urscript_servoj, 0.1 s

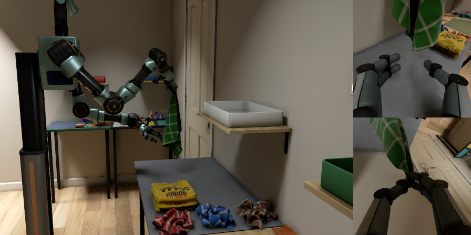R joints 37 -14 104 18 -107 -92, 616 -55 1263, 47 51 -72, -39 85 34, 0, tips 0 -6 146, 12 3 147, -12 6 147. L joints 3 -1 78 68 -53 6, 554 56 953, 55 -75 -38, -81 -59 0, 45, tips 0 31 145, 12 -31 146, -12 -30 146. Torso joints 891. Base. Camera 209 -1703 1413, 25 95 -18, 97 -25 1
servoj([0.6408, -0.2369, 1.8215, 0.3068, -1.8637, -1.6078]) # right
rq_move(255) # right
set_thumb([0.000, -0.006, 0.146]) # right
set_index([0.012, 0.003, 0.147]) # right
set_middle([-0.012, 0.006, 0.147]) # right
servoj([0.0498, -0.0179, 1.3678, 1.1788, -0.9242, 0.1014]) # left
rq_move(165) # left
set_thumb([0.000, 0.031, 0.145]) # left
set_index([0.012, -0.031, 0.146]) # left
set_middle([-0.012, -0.030, 0.146]) # left
set_torso([0.891])
set_base([0.000, 0.000, 0.0000])

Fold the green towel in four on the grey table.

servoj([0.6296, -0.2368, 1.8260, 0.3569, -1.8302, -1.5477]) # right
set_thumb([0.000, 0.008, 0.139]) # right
set_index([0.012, -0.007, 0.142]) # right
set_middle([-0.012, -0.004, 0.142]) # right
servoj([0.1008, -0.0516, 1.2318, 1.2515, -0.8997, -0.0283]) # left
